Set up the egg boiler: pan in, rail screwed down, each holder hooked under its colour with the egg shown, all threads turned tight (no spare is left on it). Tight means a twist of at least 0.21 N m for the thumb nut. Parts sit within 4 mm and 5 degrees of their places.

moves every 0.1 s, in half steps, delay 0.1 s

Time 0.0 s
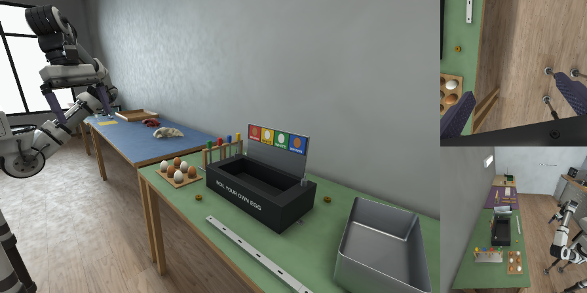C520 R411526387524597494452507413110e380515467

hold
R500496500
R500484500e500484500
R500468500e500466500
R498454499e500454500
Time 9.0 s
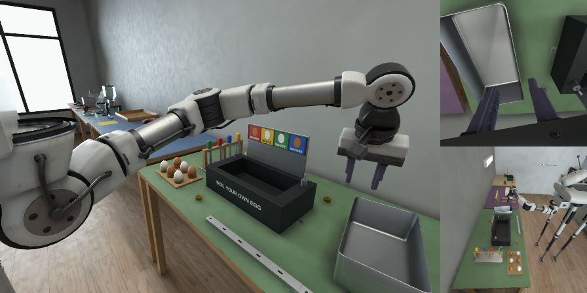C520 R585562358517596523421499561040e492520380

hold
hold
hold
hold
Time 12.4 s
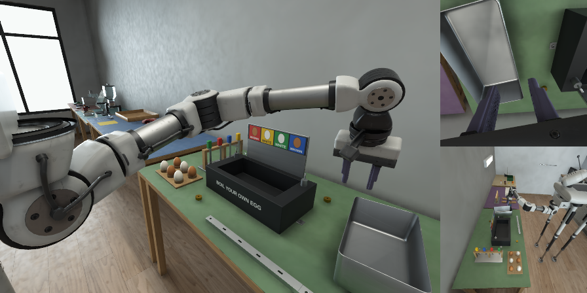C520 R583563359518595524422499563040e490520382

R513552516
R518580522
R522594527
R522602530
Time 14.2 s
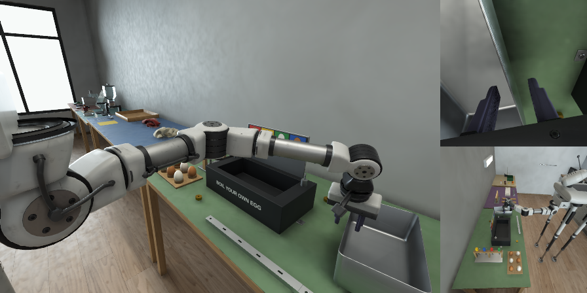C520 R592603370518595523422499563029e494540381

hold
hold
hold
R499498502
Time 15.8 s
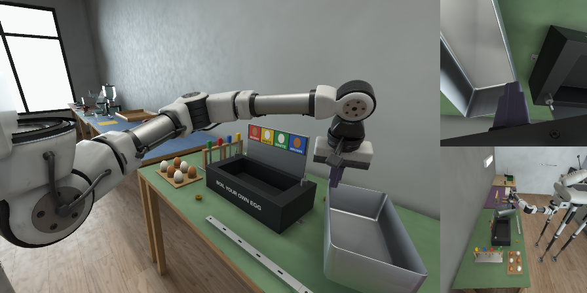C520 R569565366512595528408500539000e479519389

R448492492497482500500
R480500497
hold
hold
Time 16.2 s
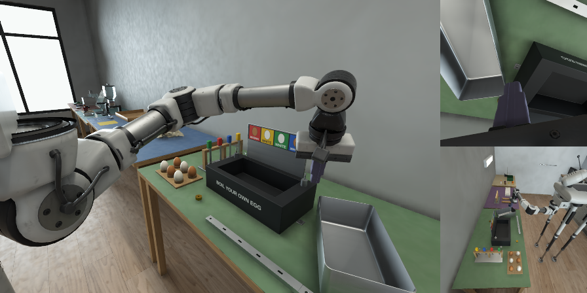C520 R560563365510596528404501529000e475518391

R511498480500506500540
R521498461502510501500
R529500451503512502500
R526502454502512501500
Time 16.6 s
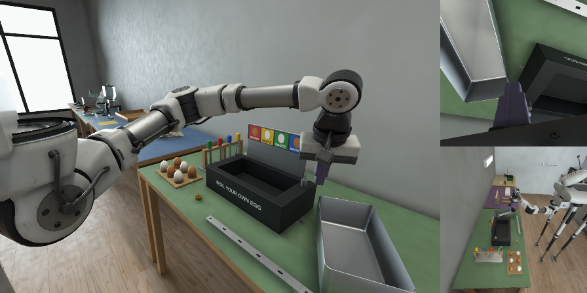C520 R563563360510595528406500533005e480518388

R515502471500508500500
hold
hold
hold
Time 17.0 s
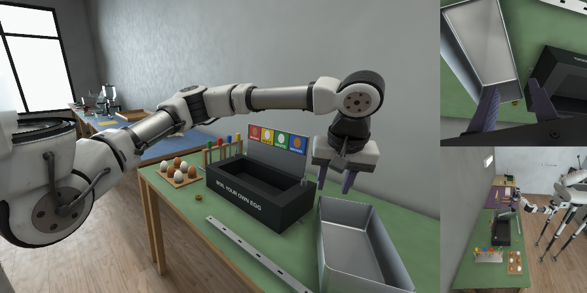C520 R565564355511595528407500537040e483518386

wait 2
R504524508
R507552516
R510582523
R512598527502500501500
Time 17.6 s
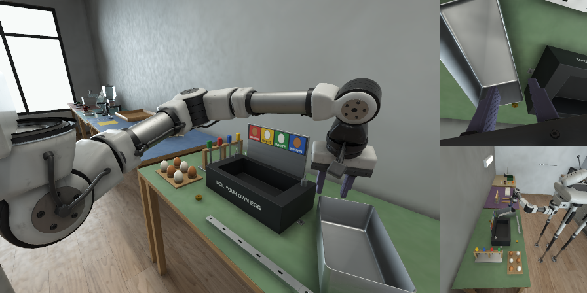C520 R566571357511595528407500537040e483522388

R512604530
R512602530e501558508
R510594526
R510582523
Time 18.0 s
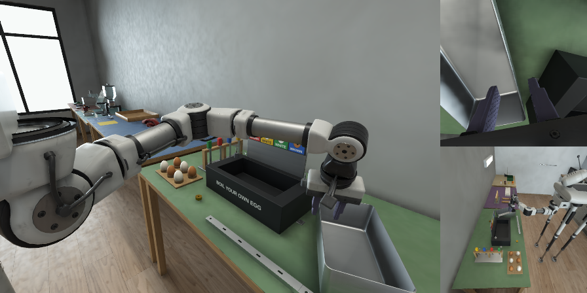C520 R569592363510595528407499537040e483533389

R508560519
R506542512
R502522504
hold
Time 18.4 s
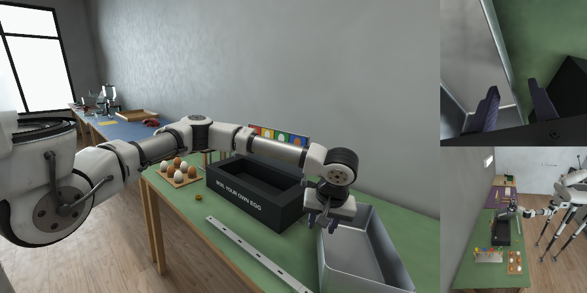C520 R570603366510595528407499538040e483538389

R500500500
hold
R500500500500500500460
hold
hold
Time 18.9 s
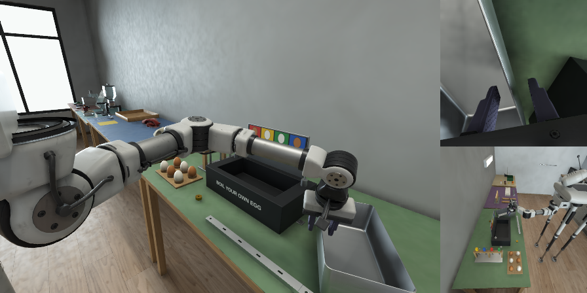C520 R570604366511595528407499538040e483538389

hold
hold
hold
hold
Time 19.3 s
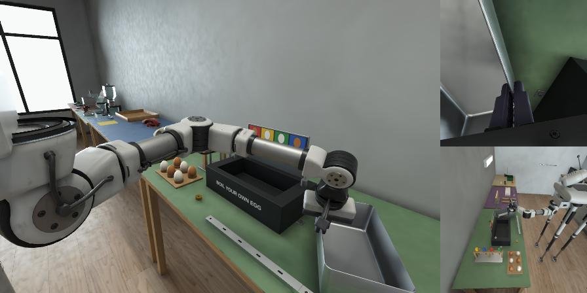C520 R570604366511595528407500538004e483538390

R499502502
R499498502
R499480502
R497456500
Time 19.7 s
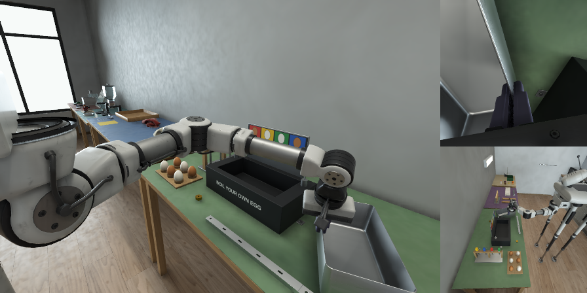C520 R570603366512595528407501538003e482538390

R498422499
R502392497500500497500
R497376498
R492376501e483450502
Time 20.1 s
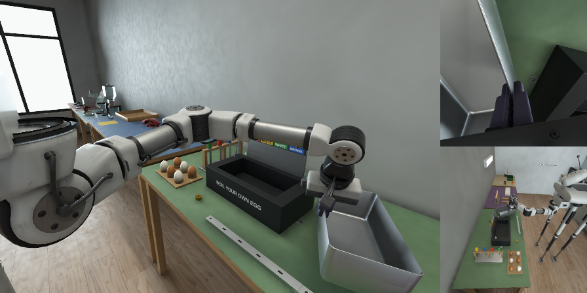C520 R570584366508596528407497538003e483527389

R482380503498498496500e476450504
R471388507498492496500
R456400511501484496500
R443416513501476496500
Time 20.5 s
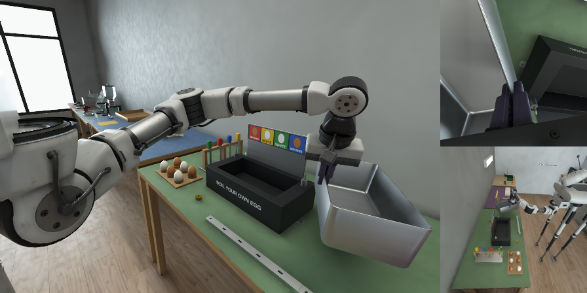C520 R564561368507596529405497532003e478516389

R433438520499470494500
R426458522499468494500
R420476523501466496500
R419486525501466496500e428478519
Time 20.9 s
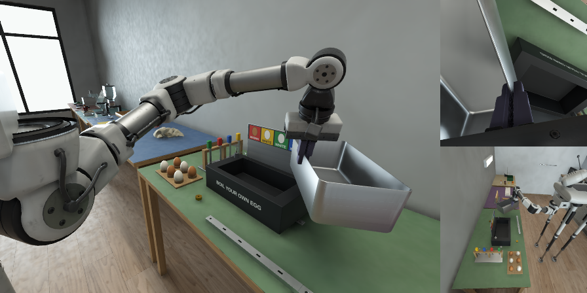C520 R548552372502595530401499510003e466511392

R420492533499466494500e419470515
R422494540499466494500e418474513
R430494549501466496500
R438494555501466496500
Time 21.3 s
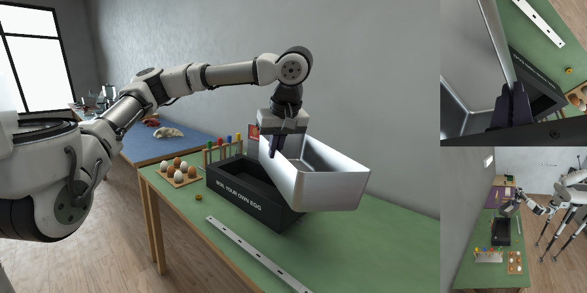C520 R534552378496595530401500488003e454507395

R449494567502466494500
R460494573502466494500
R472492580502466494500
R485492583502466497500
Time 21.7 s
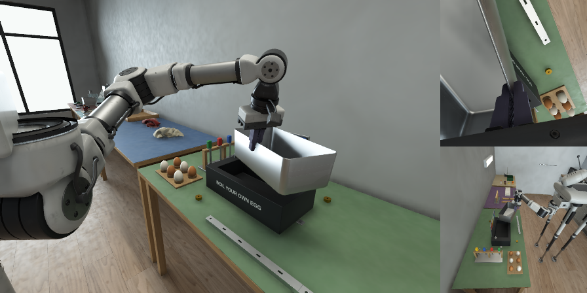C520 R524551393490595528407501464003e443506396

R493494586504466495500
R497498587504468495500
R498510588504474495500
R500526587504482495500
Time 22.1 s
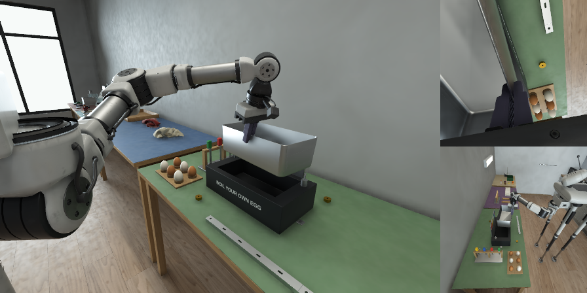C520 R522552413484595526420502440003e441507397

R501550570502490497500
R501566547502496497500
R502568522
R502558507
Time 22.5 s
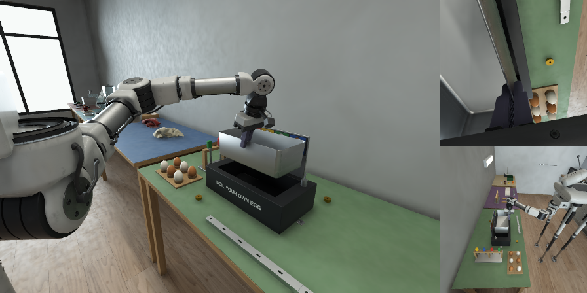C520 R521565424483595525423503437003e441514399

R501532498
hold
R501496498
hold
R500498500
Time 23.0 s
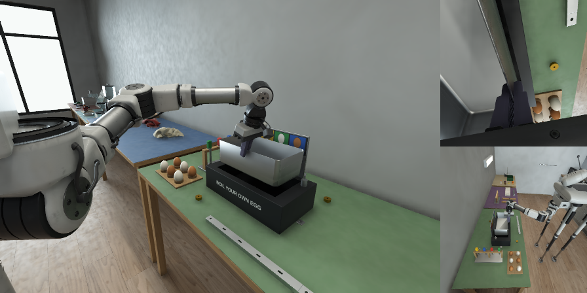C520 R521570424483595525422503437003e441517400

R500510500507500495500
R501526498
R501538498
R501546498
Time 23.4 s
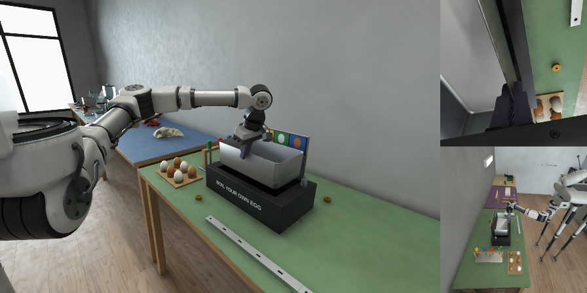C520 R521574424484595527422505437003e440519401

R502554501500500500500
R503560502498500503500
R503556502498500503500
R503544500499500502500
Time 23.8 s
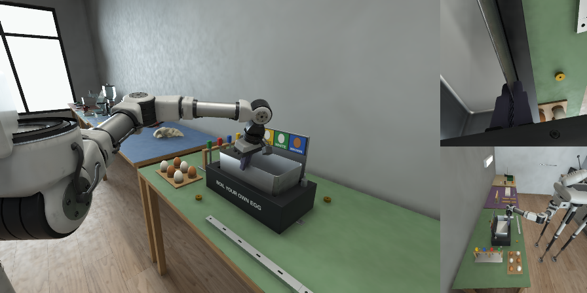C520 R522587424481595525422501437003e443525402

R500530500
R500520500
R501510498
hold
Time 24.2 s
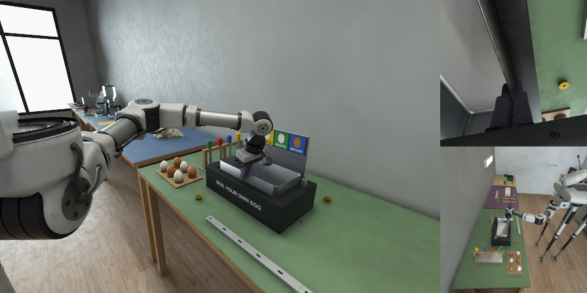C520 R522594424480595523423499437003e443528402

R503494500
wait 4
R503492500
hold
hold
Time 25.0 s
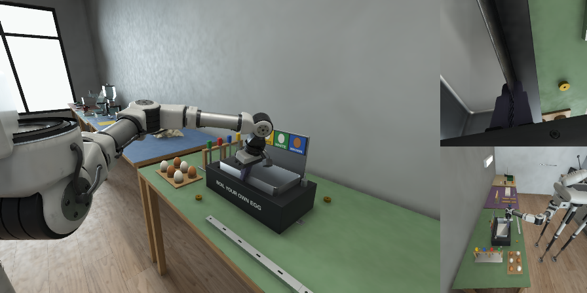C520 R522594424480595523423499437003e444528402

hold
R500500500501502498515
hold
R501498498
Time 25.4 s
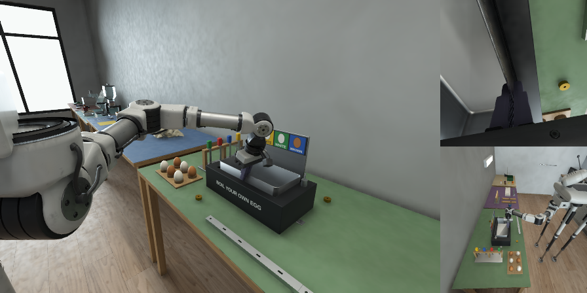C520 R522594425480595523423499437003e444528402

hold
hold
R500498500501500498500
R499490502e497502500
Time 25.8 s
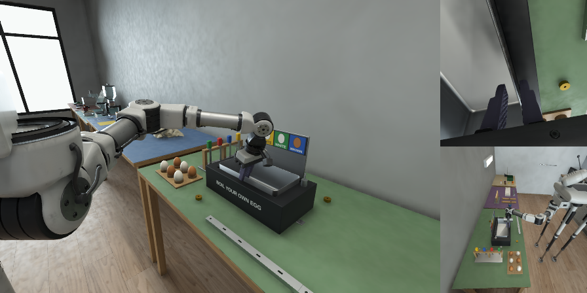C520 R522594424481595524422500437018e444528402

R500468500
R498452493
R497450482498500499500
R492464453497500495518
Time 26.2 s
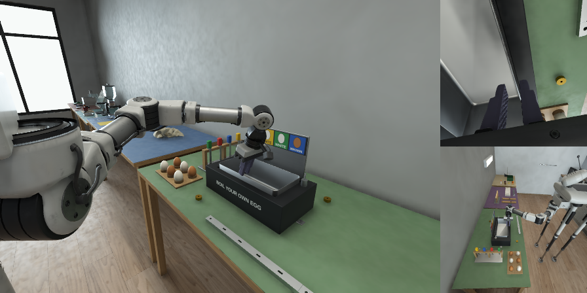C520 R522585423481595524422500437018e443524402

R488482413496500489500
R484504385494500482500
R484522369493498477500
R485538368492498475500e454540507
